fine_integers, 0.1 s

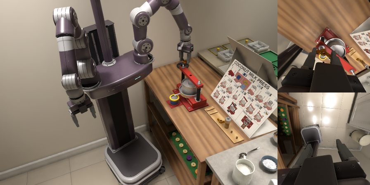R 281 -319 1098, 1 0 -100, -1 -100 0, 78. L 128 474 1020, 0 0 -100, 97 25 0, 47. Base. Camera 1081 -462 1831, -68 38 -63, 56 82 -11
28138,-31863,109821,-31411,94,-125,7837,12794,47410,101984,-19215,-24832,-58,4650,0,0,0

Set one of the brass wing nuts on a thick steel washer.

28121,-31891,109815,-31403,93,-140,7837,12660,47077,101879,-19233,-24864,-95,3660,-3,-2,0
